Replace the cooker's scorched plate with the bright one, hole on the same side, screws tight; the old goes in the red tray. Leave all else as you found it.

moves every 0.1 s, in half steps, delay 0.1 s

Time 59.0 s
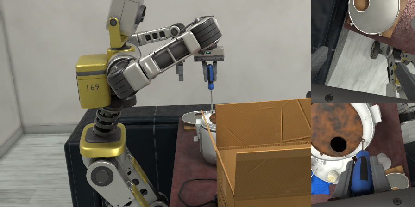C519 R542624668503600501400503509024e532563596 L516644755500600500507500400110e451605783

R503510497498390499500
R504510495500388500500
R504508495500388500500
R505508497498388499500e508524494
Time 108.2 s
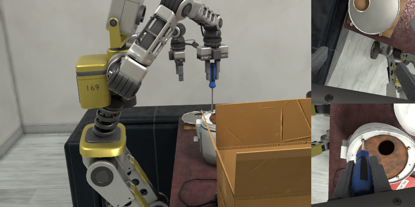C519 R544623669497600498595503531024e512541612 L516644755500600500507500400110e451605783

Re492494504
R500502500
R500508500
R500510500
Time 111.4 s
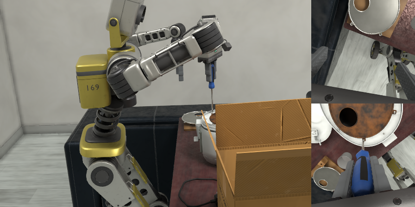C519 R543623667501600504451504413024e533566593 L516644755500600500507500400110e451605783

R504506499496390499500
R504506499498390499500e510524503
R504506499498390499500
R504506499499392497500
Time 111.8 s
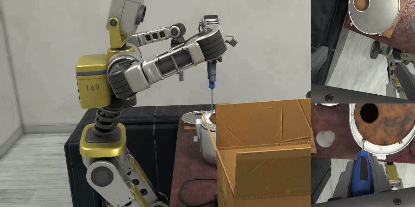C519 R543623667499600503530503405024e536572594 L516644755500600500507500400110e451605783

R504506501499402497500
R504506501500420500500
R502506501500454500500
hold
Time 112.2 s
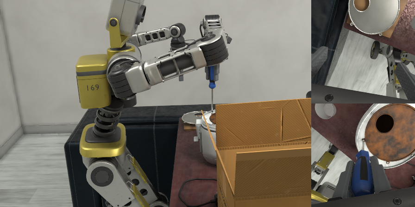C519 R544623667498600502581503441024e537576595 L516644755500600500507500400110e451605783

R502506501501496498500
hold
hold
R502500501500512500500
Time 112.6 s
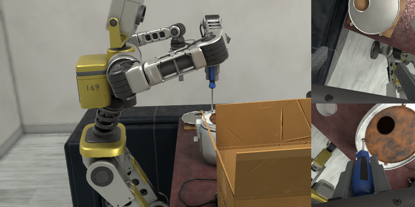C519 R544623667498600502583503444024e537577595 L516644755500600500507500400110e451605783

R502496501500526500500e496486499
R500494500498552499500
R501496498498576499500
R500498500499596502500
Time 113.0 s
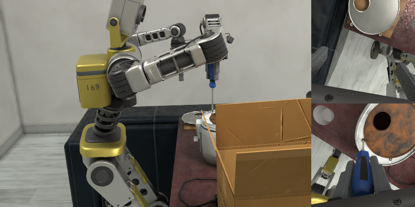C519 R544622667498600502564502423024e537575595 L516644755500600500507500400110e451605783

R500500500499608504500
R500500500497612503500e489474503
R500500500497612501500
R501498503497614501500
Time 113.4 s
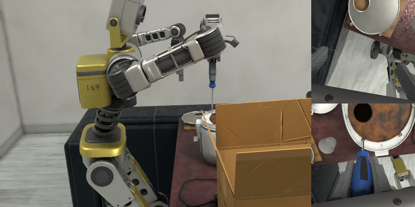C519 R544622667498600501490501401024e535571595 L516644755500600500507500400110e451605783

R500498500497614501500
R500500500497614501500e487470507
R499500502496612501500
R499500502496612501500
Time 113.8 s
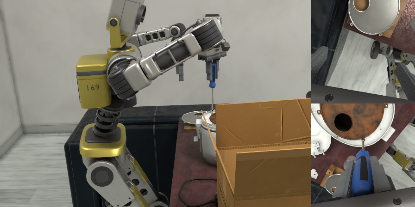C519 R544622668498600501413499450024e532563596 L516644755500600500507500400110e451605783

R499500502497614501500
R500500500497614501500e481470509
R500500500496614499500
R499498502496614499500
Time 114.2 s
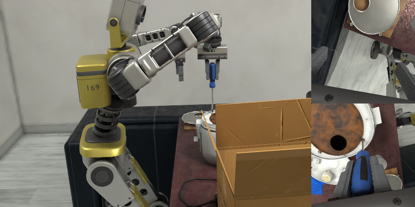C519 R544622668498600500402498522024e529559598 L516644755500600500507500400110e451605783

R499498502496612499500
R501500503496612501500e478468518
R499500502498614499500
R499500502496614499500
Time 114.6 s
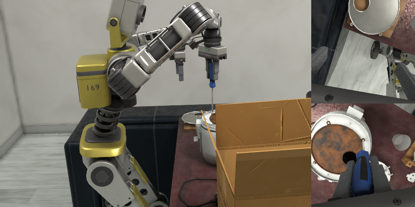C519 R544622668497600499452500587024e525552601 L516644755500600500507500400110e451605783

R500500500496612499500
R502500501496612499500
R500500500496614499500e464470527
R499498502496614499500
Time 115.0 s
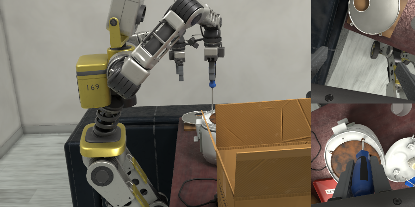C519 R544622668497600499533502594024e519546605 L516644755500600500507500400110e451605783

R499498502497610497500
R502500501499600497500
R501502498498582499500e491494510
R500504500498548499500
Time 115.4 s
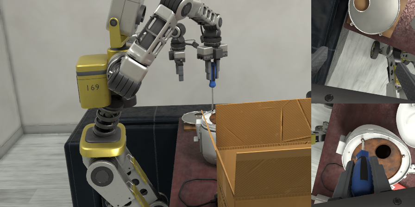C519 R544622669498600499590503544024e512541611 L516644755500600500507500400110e451605783

R500506500
R500506500500502500500
R500508500
hold
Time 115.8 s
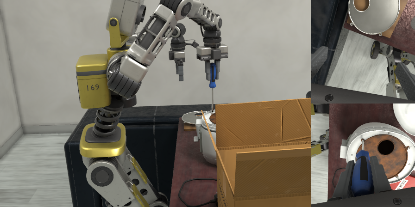C519 R544623669498600498595503531024e512541612 L516644755500600500507500400110e451605783

hold
R500508500500496500500
R498508499502494501500
R494508494506496495500
R487508490509492490500
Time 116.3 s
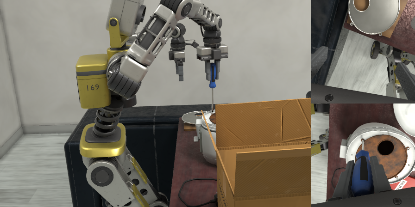C519 R544623668498600499595502533024e512541611 L516644755500600500507500400110e451605783

R488508492507460492500
R496508499499426497500
R506508506492416506500
R510508509489418509500
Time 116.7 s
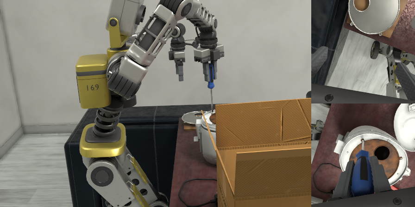C519 R543623667503600502577497563024e511540606 L515644755500600500507500400110e451605783

R506508508494408506500
R499508502499396502500
R496508499502390501500
R494508498502390501500
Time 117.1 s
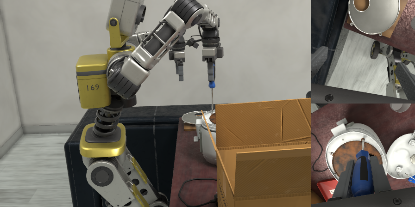C519 R544623669500600498519502598024e519547605 L516644755500600500507500400110e451605783

R496508499500390500500
R496508499499388502500e522526484
R497508497499388502500
R497508497500388500500
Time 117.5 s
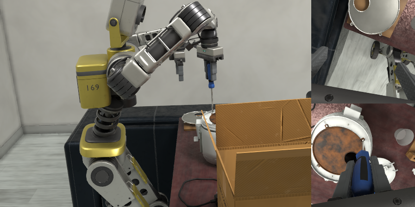C519 R543623668502600499442502582024e524552601 L516644755500600500507500400110e451605783

R497508495500390500500
R499508496497390501500
R499508496497388501500
R502508494497388501500e518530489
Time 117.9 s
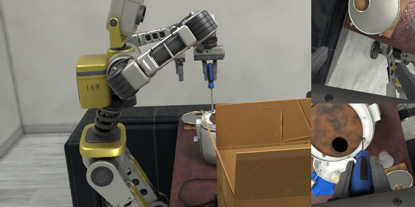C519 R543623668503600501401503515024e529558597 L516644755500600500507500400110e451605783

R502508494497390501500e516528488
R502508494498390499500e516530490
R501508496498390499500e515530492
R503508497498390499500e514530494
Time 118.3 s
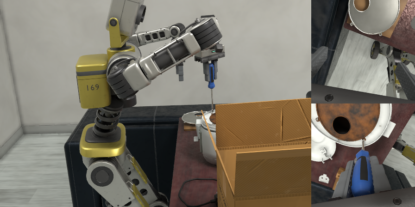C519 R543623667503600503421504439024e532564594 L516644755500600500507500400110e451605783

R503508497498388499500
R505508497498388499500
R505506497498390499500
R504506499498390499500
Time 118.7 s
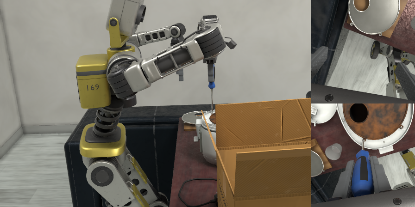C519 R543623667500600504500504400024e535572593 L516644755500600500507500400110e451605783

R504506499499390497500e508520507
R504506501499392497500
R504506501499402497500
R504506501499420497500
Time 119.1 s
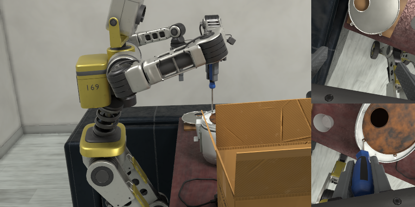C519 R544623667498600503563503423024e537575594 L516644755500600500507500400110e451605783

R502506501500452500500
hold
hold
hold
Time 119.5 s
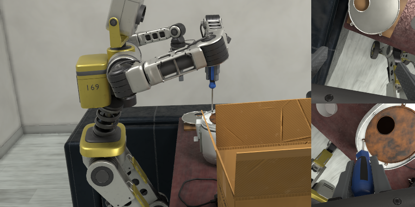C519 R544623667498600502582503443024e537577595 L516644755500600500507500400110e451605783

R502500501500510500500
R502496501500524500500
R500494500498550499500
R501496498497576501500e492478498
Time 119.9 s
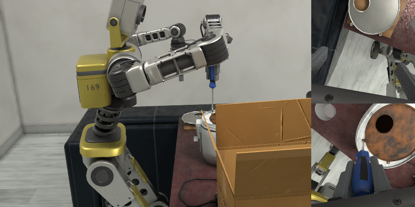C519 R544622667498600502569503428024e537576595 L516644755500600500507500400110e451605783

R500498500497596501500
R500500500497608501500
R500500500497612501500
R500500500497614501500
